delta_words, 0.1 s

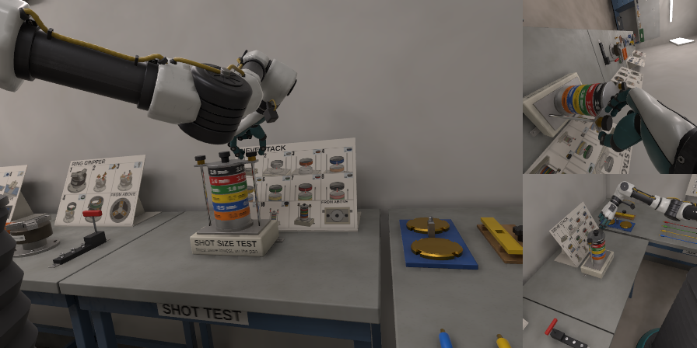R -39 92 922, 8 83 55, -99 0 15, 39, tips 15 20 124, 24 74 125, 6 73 125, -10 40 66, -22 39 60. Base. Camera 367, -2 17 99, 99 11 0

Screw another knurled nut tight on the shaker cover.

R away 2 ccw 13 close 29t500511500i500488500m500489500r500500499l500500500 B500500500
